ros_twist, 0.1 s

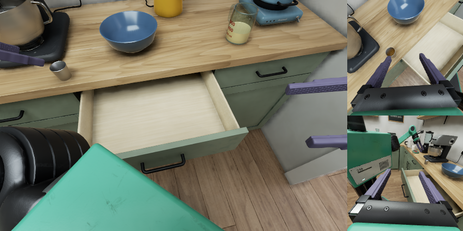R 329 -52 1158, -49 85 -18, 87 50 0, 80. L 209 530 1094, 65 7 -75, 6 -100 -4, 80. Camera 110 38 1365, 45 29 -84, 54 -84 0

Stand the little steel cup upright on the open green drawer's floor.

right_twist: {linear: {x: 0.001, y: 0.004, z: -0.001}, angular: {x: 0.00, y: 0.00, z: 0.00}}
right_gripper: {position: 0.080}
left_twist: {linear: {x: 0.048, y: 0.162, z: -0.154}, angular: {x: -0.08, y: 0.00, z: 0.67}}
left_gripper: {position: 0.080}
